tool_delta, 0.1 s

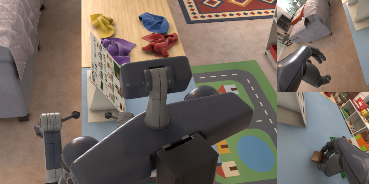R -27 1340 1205, 0 100 0, 46 0 89, 10, tips 15 31 124, 22 70 126, 5 41 120, -10 43 56, -22 42 51. L -357 1175 1037, 0 100 0, 50 -1 -86, 43, tips 15 -18 124, 24 -76 125, 6 -75 125, -10 -41 66, -21 -39 60. Base. Camera 2138, -1 66 75, 100 1 0

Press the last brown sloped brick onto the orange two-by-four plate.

R502499513500500504490t503523492i498475492m500502501r500499500l500500500 L500500500500500500501t500501500i500500500r500500499l500500500
